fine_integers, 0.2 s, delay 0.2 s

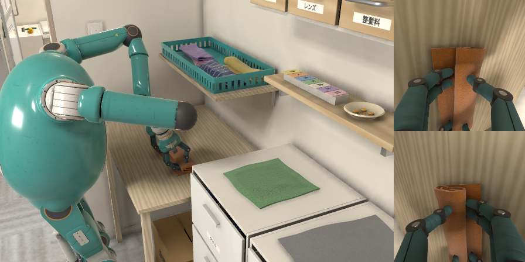R 415 -55 33, 38 3 -92, -92 1 -38, 25, tips 0 -22 146, 12 20 147, -12 21 147. L 412 98 32, 38 -3 -92, 92 1 38, 26, tips 0 22 146, 12 -20 147, -12 -20 147. Base. Camera -68 -1414 868, 34 83 -43, 92 -39 -3
41512,-5539,3260,-19909,19953,-3698,2540,0,-2202,14552,1151,2040,14668,-1152,2056,14663,41167,9795,3180,19899,19971,3602,2553,0,2248,14572,1152,-2014,14662,-1151,-2015,14656,0,0,0

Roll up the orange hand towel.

40576,-5631,3205,-20180,20240,-3244,3064,0,-2382,14553,1151,2257,14671,-1152,2350,14662,40224,9741,3187,20186,20259,3103,2998,0,2347,14585,1152,-2331,14657,-1151,-2298,14656,-18,-4,0
